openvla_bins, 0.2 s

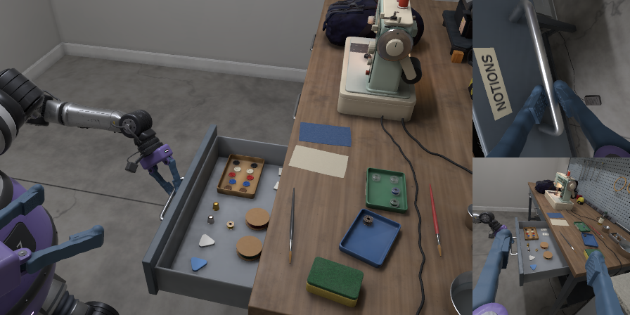R -223 76 565, 54 -34 77, 82 41 -39, 100. L -167 89 1206, 50 86 10, -75 37 54, 9. Camera 874, 0 -77 -64

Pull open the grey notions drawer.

128 128 128 128 128 128 255 127 128 128 128 128 128 0
